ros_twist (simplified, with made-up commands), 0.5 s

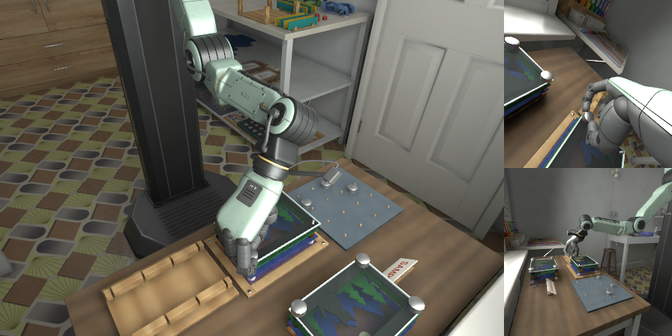R 734 -165 790, 0 0 -100, 23 -97 0, 1, tips 10 42 128, 36 70 130, 8 54 83, -13 50 74. Base. Camera 1057 -388 1304, -65 45 -61, 57 82 1

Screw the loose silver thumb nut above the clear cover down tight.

twist: {linear: {x: 0.000, y: 0.000, z: 0.000}, angular: {x: 0.00, y: 0.00, z: 0.00}}
gripper: {position: 0.000}
thumb: {thumb_x: 0.013, thumb_y: -0.002, thumb_z: -0.003}
index: {index_x: -0.009, index_y: 0.005, index_z: -0.001}
middle: {middle_x: 0.000, middle_y: 0.000, middle_z: 0.000}
ring: {ring_x: 0.000, ring_y: 0.000, ring_z: 0.002}
cmd_vel: {linear: {x: 0.000, y: 0.000}, angular: {z: 0.002}}
